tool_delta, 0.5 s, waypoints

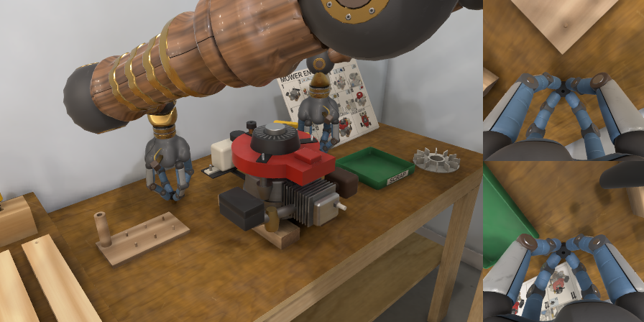R 218 558 1169, 0 100 0, -77 1 64, 20, tips 0 -20 178, 19 0 177, 0 20 177, -20 -1 177. L -222 596 1001, 0 100 0, -77 0 -64, 20, tips 0 19 177, 20 1 177, 1 -20 177, -19 -1 177. Base. Camera 1373, -2 45 89, 100 4 0

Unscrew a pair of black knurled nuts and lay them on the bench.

R500500544499500499485t501519488i473501483m498473482r526497484 L500500506500500500485t499478486i467502477m500533477r532500478 B500500500
